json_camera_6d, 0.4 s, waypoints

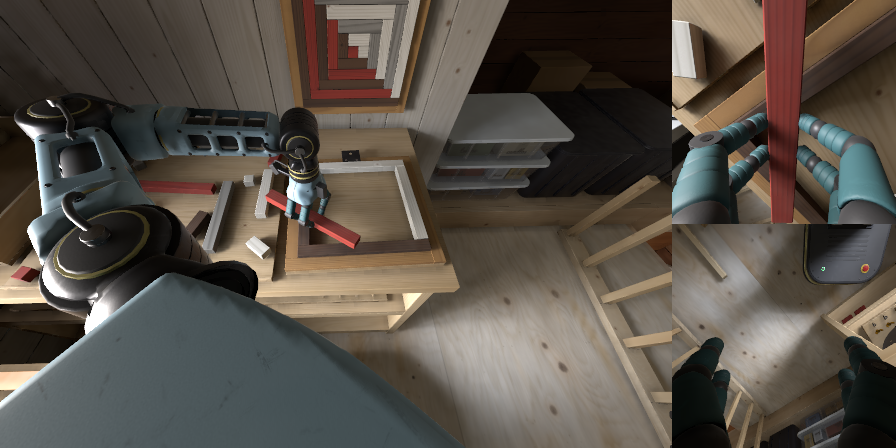R 435 265 233, 0 57 82, -79 -50 35, 112, tips 19 -66 131, 19 66 131, -19 66 131, -19 -66 131. L -63 -24 583, -1 57 82, 53 -69 49, 24, tips 18 20 130, 19 -21 130, -19 -21 131, -19 19 130. Base. Head 38 55. Camera 552, 0 -57 -82
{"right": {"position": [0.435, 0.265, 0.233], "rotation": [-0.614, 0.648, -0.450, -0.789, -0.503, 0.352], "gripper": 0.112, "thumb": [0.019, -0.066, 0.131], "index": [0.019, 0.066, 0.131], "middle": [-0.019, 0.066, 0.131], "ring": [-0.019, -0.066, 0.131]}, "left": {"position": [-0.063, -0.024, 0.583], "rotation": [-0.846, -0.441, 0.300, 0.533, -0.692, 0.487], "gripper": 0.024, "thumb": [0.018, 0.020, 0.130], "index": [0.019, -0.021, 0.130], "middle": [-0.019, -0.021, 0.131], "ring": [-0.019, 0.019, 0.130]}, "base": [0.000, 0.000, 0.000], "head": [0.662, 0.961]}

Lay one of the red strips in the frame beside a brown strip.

{"right": {"position": [0.435, 0.265, 0.233], "rotation": [-0.614, 0.648, -0.450, -0.789, -0.504, 0.352], "gripper": 0.112, "thumb": [0.019, -0.066, 0.131], "index": [0.019, 0.066, 0.131], "middle": [-0.019, 0.066, 0.131], "ring": [-0.019, -0.066, 0.131]}, "left": {"position": [0.024, -0.014, 0.585], "rotation": [-0.990, -0.118, 0.079, 0.142, -0.814, 0.563], "gripper": 0.009, "thumb": [0.018, 0.009, 0.127], "index": [0.019, -0.003, 0.124], "middle": [-0.019, -0.002, 0.124], "ring": [-0.019, 0.001, 0.124]}, "base": [0.000, 0.000, 0.000], "head": [0.660, 0.960]}
